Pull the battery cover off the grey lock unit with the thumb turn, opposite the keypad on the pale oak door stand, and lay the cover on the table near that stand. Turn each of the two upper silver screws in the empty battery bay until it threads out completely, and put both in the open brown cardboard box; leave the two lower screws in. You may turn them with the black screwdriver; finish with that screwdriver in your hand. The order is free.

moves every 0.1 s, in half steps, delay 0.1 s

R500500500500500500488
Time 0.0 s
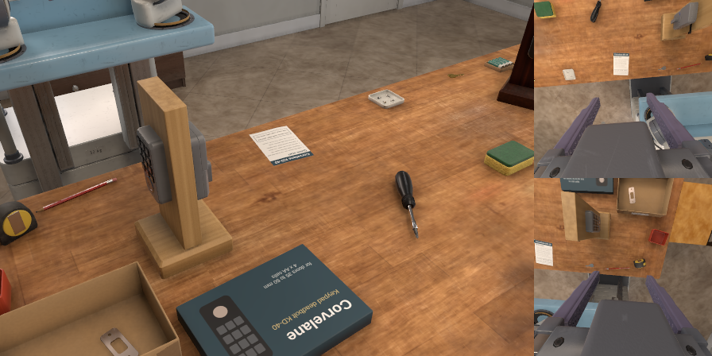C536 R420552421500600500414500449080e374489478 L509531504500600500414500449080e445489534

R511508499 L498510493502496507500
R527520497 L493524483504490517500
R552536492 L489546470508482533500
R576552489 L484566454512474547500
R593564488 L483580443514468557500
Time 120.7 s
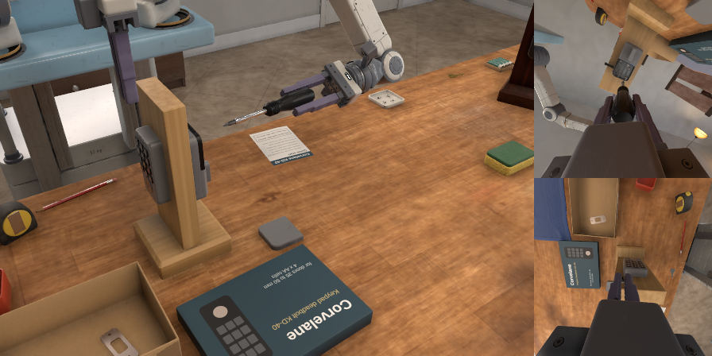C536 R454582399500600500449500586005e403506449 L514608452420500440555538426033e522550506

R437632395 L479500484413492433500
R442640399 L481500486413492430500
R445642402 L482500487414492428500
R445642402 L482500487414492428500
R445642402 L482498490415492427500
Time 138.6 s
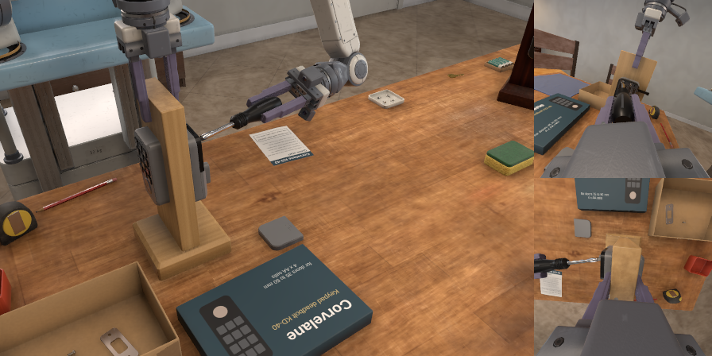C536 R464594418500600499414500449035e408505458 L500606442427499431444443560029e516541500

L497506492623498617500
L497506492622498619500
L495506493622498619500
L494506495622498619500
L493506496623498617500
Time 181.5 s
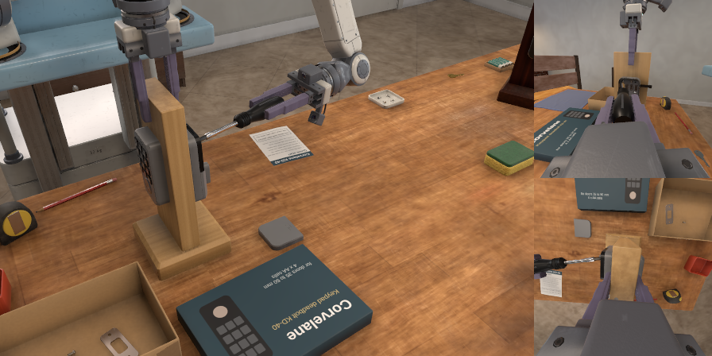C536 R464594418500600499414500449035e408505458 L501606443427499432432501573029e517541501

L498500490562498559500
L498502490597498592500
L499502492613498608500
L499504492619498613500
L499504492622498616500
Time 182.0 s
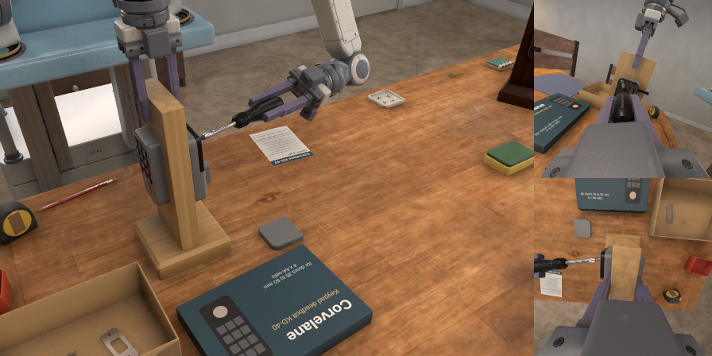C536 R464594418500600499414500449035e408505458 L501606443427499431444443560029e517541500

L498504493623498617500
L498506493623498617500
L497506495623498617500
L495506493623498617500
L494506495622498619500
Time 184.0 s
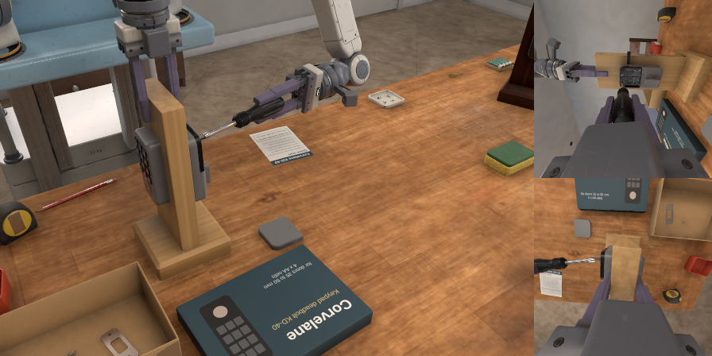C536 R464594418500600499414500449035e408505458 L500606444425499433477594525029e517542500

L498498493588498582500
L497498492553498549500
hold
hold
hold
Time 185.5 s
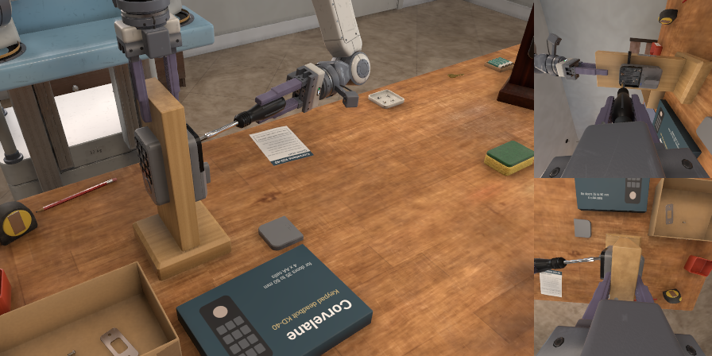C536 R464594418500600499414500449035e408505458 L500607444426501433504600497029e517541501

L503504497377500385500
L503504497377500385500
L504502495377500385500
L504502495378500387500
L504500495378498387500
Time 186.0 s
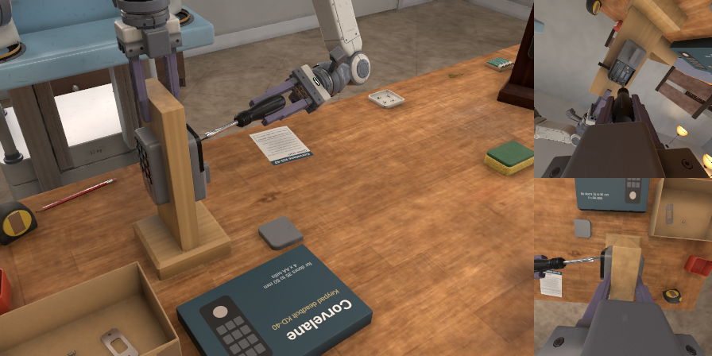C536 R464594418500600499414500449035e408505458 L501608444426502432563539433029e517541501

L504500495378498387500
L504498495378500387500
L505498494378500387500
L504496495378500387500
L503496497377500385500
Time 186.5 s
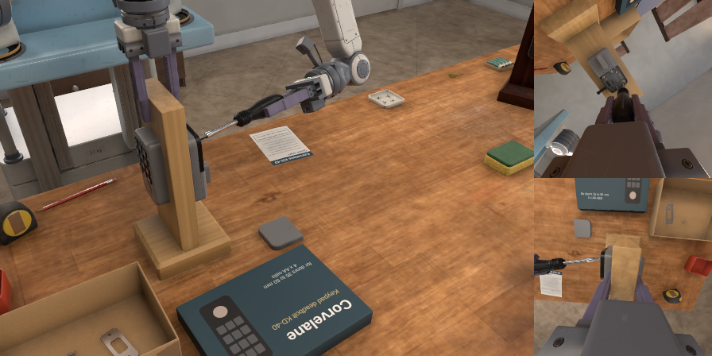C536 R464594418500600499414500449035e408505458 L501608443428501431552435444029e517542501

L503494497378498384500
L501494498378500384500
L502494501380500385500
L500494500380500385500
L499494502378500387500
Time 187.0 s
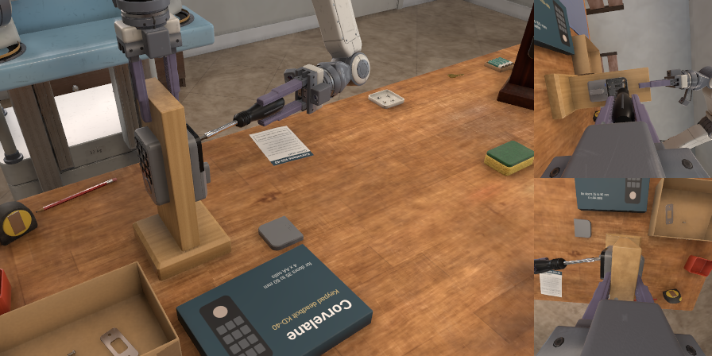C536 R464594418500600499414500449035e408505458 L502607443428500430483403518029e517542501

L497494503378500387500
L497496503378500387500
L496498505380500385500
L497498503384500389500
L493498499415500418500
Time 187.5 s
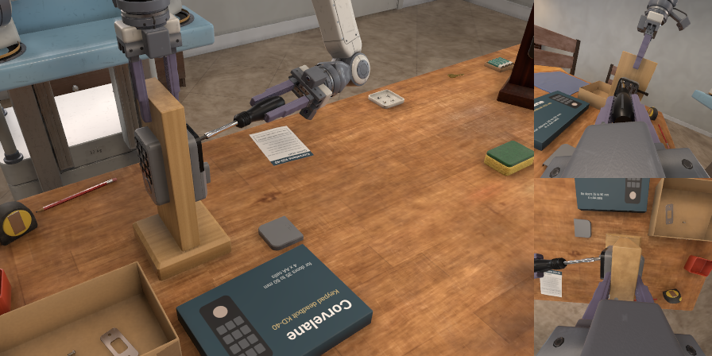C536 R464594418500600499414500449035e408505458 L501606443427498431433479571029e517542501

L490500494454500458500
L492500491512500513500
L498500490562498559500
L498500490597498592500
L499502492613498608500
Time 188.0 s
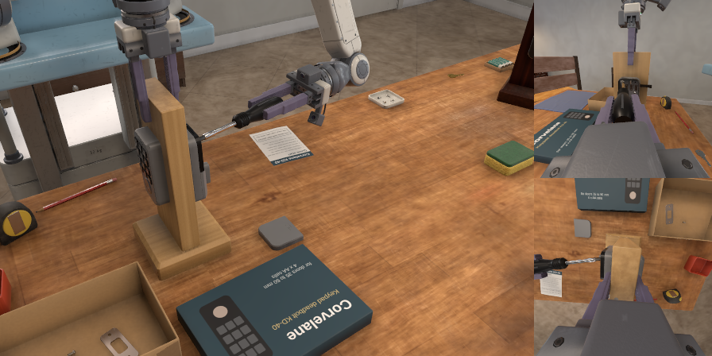C536 R464594418500600499414500449035e408505458 L501606443427499432435472570029e517541501

L499504492619498613500
L499504492622498616500
L499506492623498617500
L497506492623498617500
L495506493623498617500
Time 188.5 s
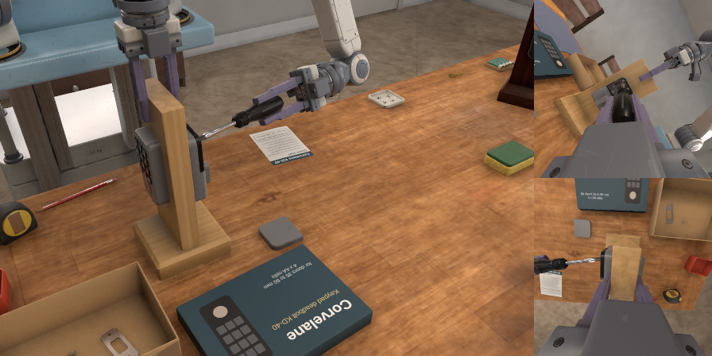C536 R464594418500600499414500449035e408505458 L501607442428500431487402514029e517541501

L494506495623498617500
L494506495623498617500
L493504496622498619500
L493504496622498619500
L491502498623498617500
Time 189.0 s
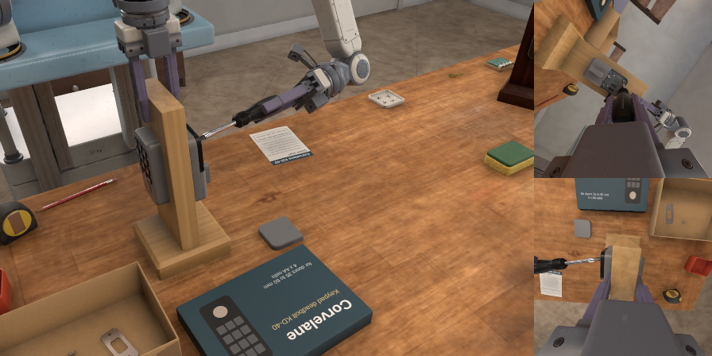C536 R464594418500600499414500449035e408505458 L501608442427502431554440441029e517541501

L491500498623498617500
L491500498623496617500
L491498498623496617500
L491498498623496617500
L491496498623496617500
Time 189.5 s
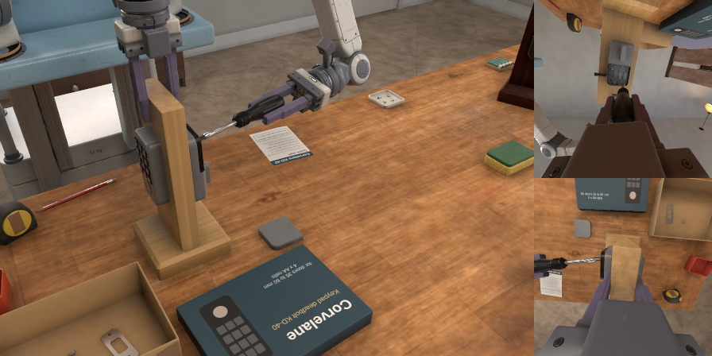C536 R464594418500600499414500449035e408505458 L500608443426502433561545435029e517541501

L493496496623496617500
L493494496623496617500
L494494495622496616500
L495494493622498616500
L497494492622498616500
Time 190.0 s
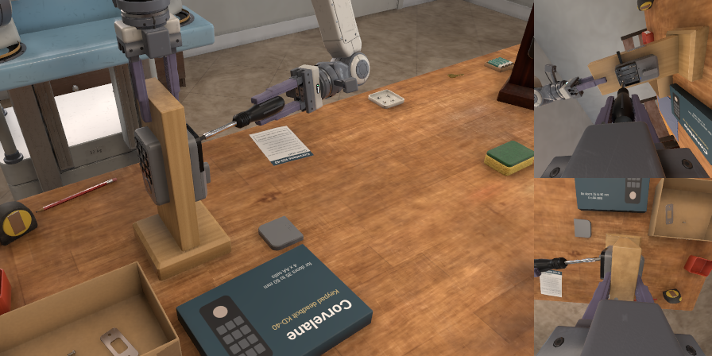C536 R464594418500600499414500449035e408505458 L500607444425500433500600501029e517541501

L497494492623498617500
L497494492619498611500
L497496492588498582500
L497498492553498549500
hold
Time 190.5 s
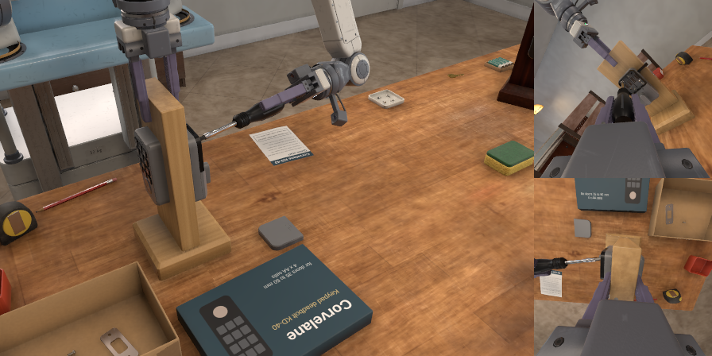C536 R464594418500600499414500449035e408505458 L500606444426499433446560559029e517541501

hold
L495500493
hold
L497500495
L501500498
L506500502495498496500
L505502504465498467500
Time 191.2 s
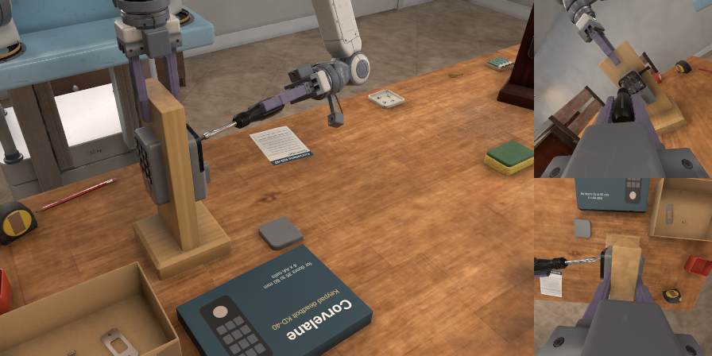C536 R464594418500600499414500449035e408505458 L500606444426499433444556561029e517541501

L505502504430498434500
L502504504403500408500
L500504503388500395500
L500506500381500389500
L500506500378500387500
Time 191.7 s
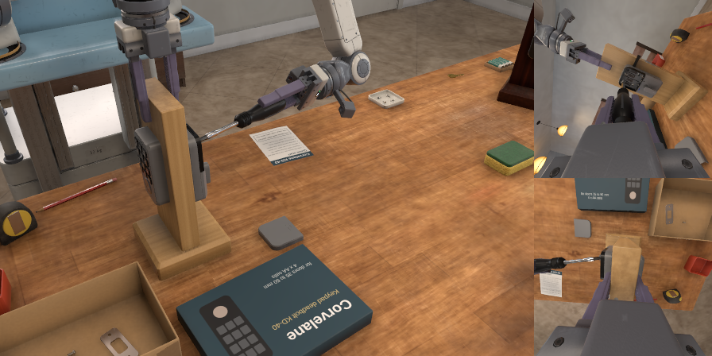C536 R464594418500600499414500449035e408505458 L500607444426500433482596521029e517541501

L501506498378500387500
L503504497378500387500
L503504497378500387500
L504502495377500385500
L504502495377500385500
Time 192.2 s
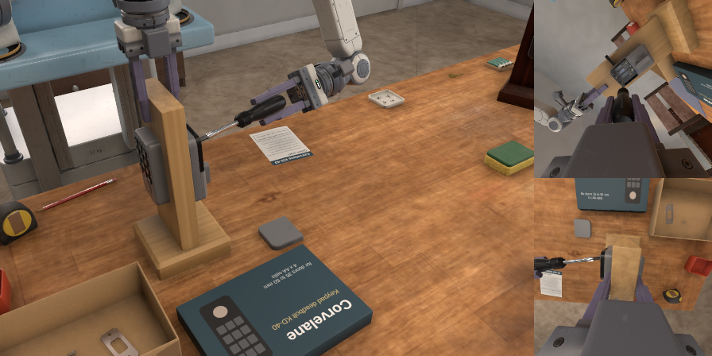C536 R464594418500600499414500449035e408505458 L501608444426502432551568447029e517541501

L504500495377500385500
L504500495378500387500
L504498495378500387500
L504498495378500387500
L504496495378500387500
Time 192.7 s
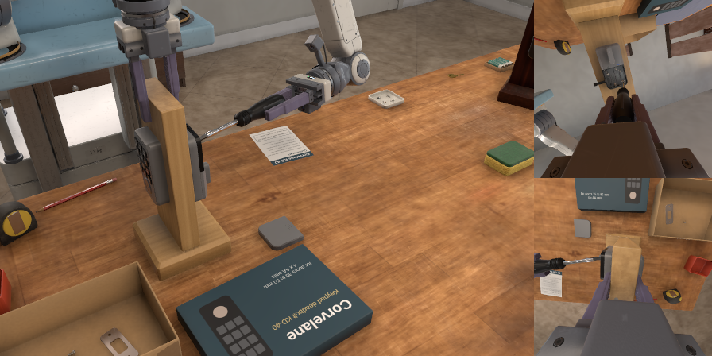C536 R464594418500600499414500449035e408505458 L501608443428501431564464432029e517542501

L503496497380500385500
L503494497380500385500
L503494500378500384500
L502494501377500385500
L502494501377500385500
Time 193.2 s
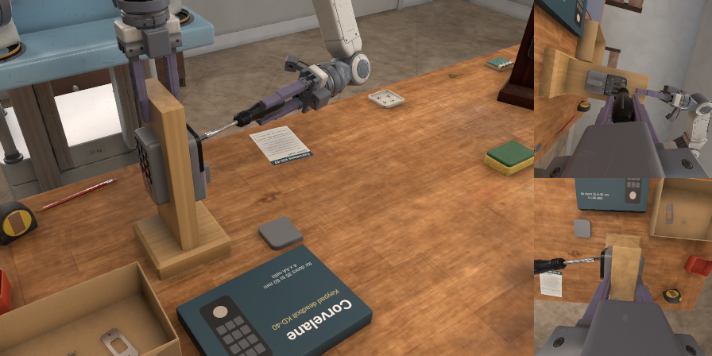C536 R464594418500600499414500449035e408505458 L502607443428500430506400494029e517542501

L499494502378500387500
L497494503380500385500
L497496503380500385500
L496498505380500385500
L495498503384500392500
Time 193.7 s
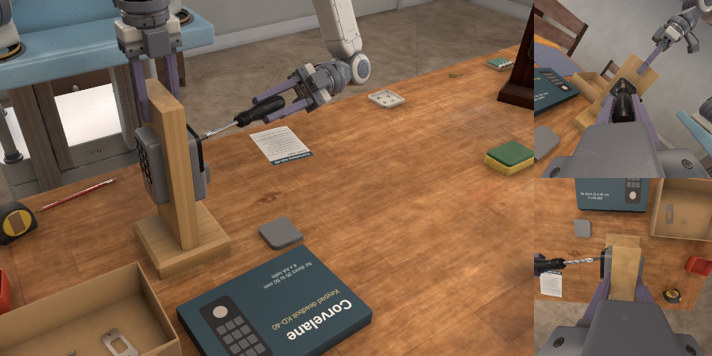C536 R464594418500600499414500449035e408505458 L501606443428499431441449563029e517542501

L491500498413500420500
L488500492454500458500
L492500491514500512500
L498500490562500559500
L498500490597500592500
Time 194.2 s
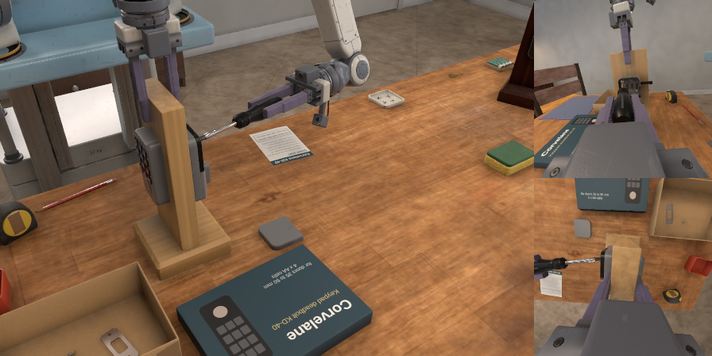C536 R464594418500600499414500449035e408505458 L500606443427499432432497573029e517541501

L499502492613498608500
L499502492619498613500
L499504492622498616500
L499504492623500617500
L497506492623500617500
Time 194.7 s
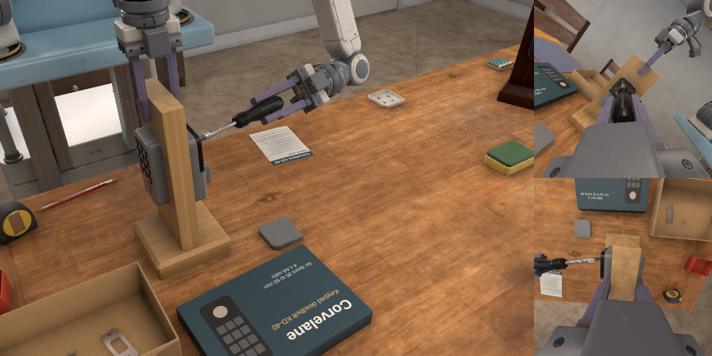C536 R464594418500600499414500449035e408505458 L501606442428500431466413536029e517541501

L495506493623498617500
L494506495623498617500
L493504496623498617500
L493504496623498617500
L491504498622498619500
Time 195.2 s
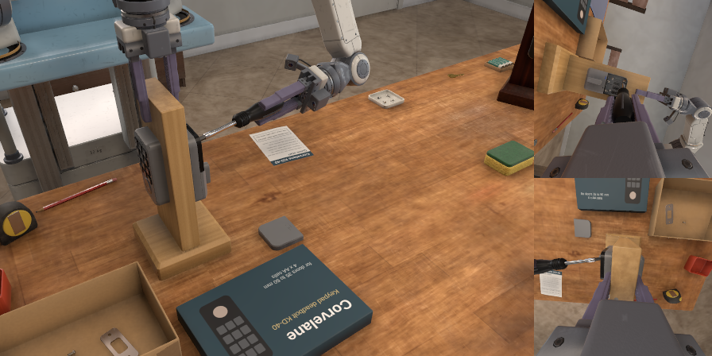C536 R464594418500600499414500449035e408505458 L501608442428502431537417459029e517541501

L491502498622496619500
L491502498622496619500
L491500498623496617500
L491498498623498617500
L491496498623496617500
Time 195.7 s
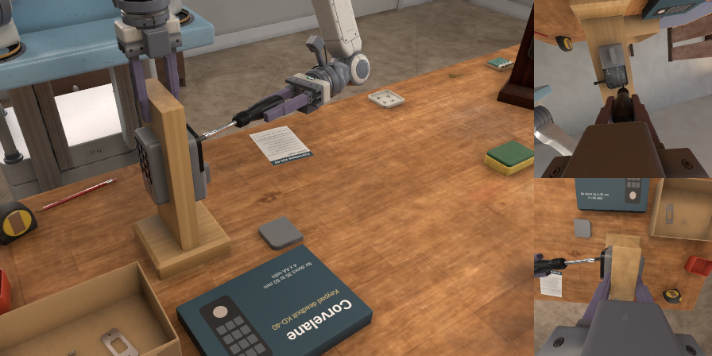C536 R464594418500600499414500449035e408505458 L500608443426502432567513427029e517541501

L493496496623496617500
L493494496623496617500
L494494495622496616500
L494494495622496616500
L495494493623496617500
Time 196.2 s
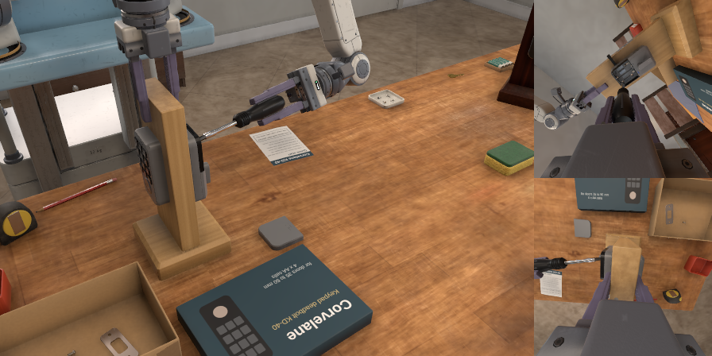C536 R464594418500600499414500449035e408505458 L500607444425501433522595477029e517541501

L497494492623498617500
L497494492623498617500
L498494490619498611500
L497496492588498582500
L497498492553498549500
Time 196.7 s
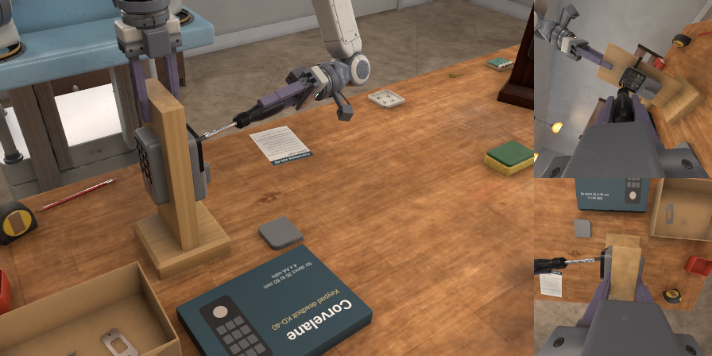C536 R464594418500600499414500449035e408505458 L500606444426499433453572551029e517541501

hold
hold
hold
hold
L501500498
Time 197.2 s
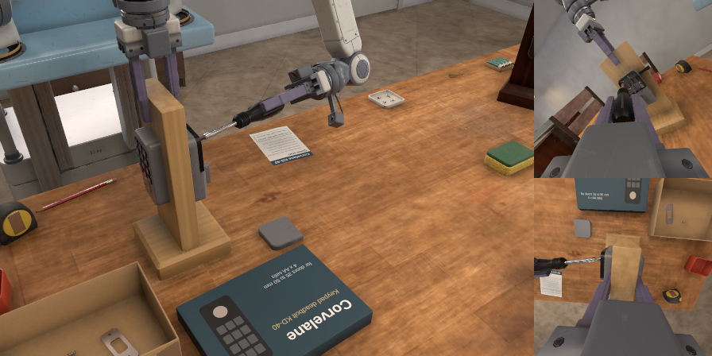C536 R464594418500600499414500449035e408505458 L500606444426499433444556561029e517541501

L506500502495498496500
L505502504467498468500
L503502505430498434500
L502504504403500408500
L502504501388500395500
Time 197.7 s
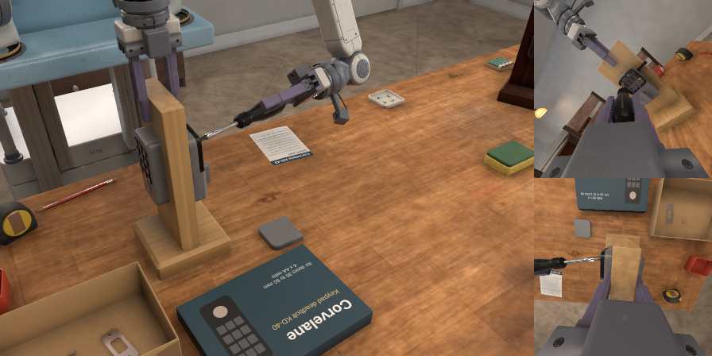C536 R464594418500600499414500449035e408505458 L500606444426500433462583542029e517541501

L502506501381500389500
L500506500378500387500
L501506498378500387500
L503504497378500387500
L503504497378500387500
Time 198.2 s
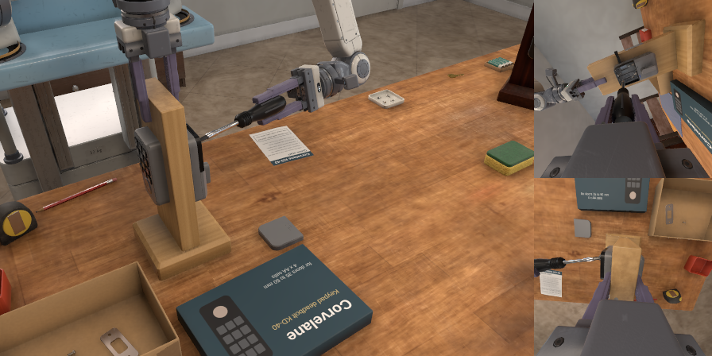C536 R464594418500600499414500449035e408505458 L501608444426501433533588466029e517542501

L504502495377500385500
L504502495377500385500
L504500495377500385500
L504500495378500387500
L504498495378498387500
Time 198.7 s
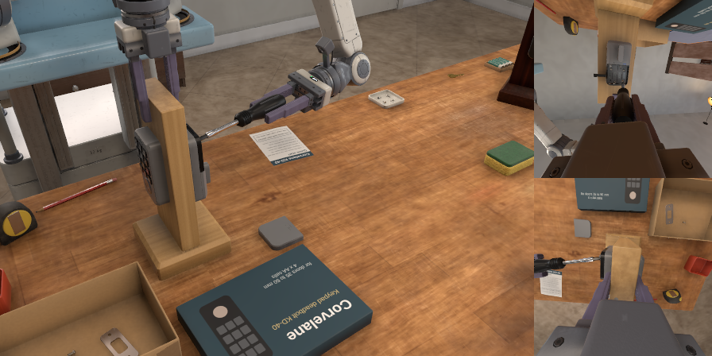C536 R464594418500600499414500449035e408505458 L501608443427502432568496427029e517542501

L504498495380498385500
L505496497380500385500
L504496498378500384500
L503494497378500384500
L501494498378500387500
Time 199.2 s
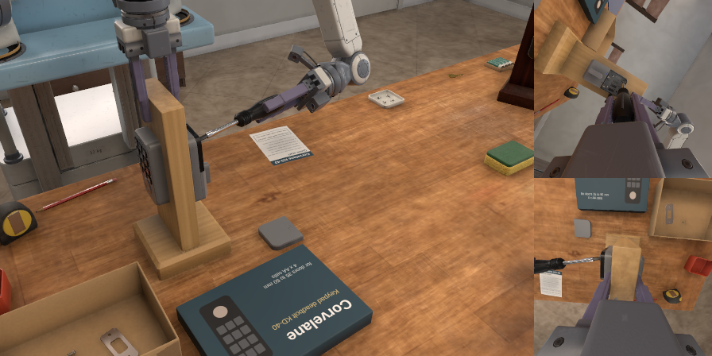C536 R464594418500600499414500449035e408505458 L502607443428501430528408471029e517542501

L500494500378500387500
L499494502380500385500
L499494502380500385500
L499494502380500385500
L497496503378500384500
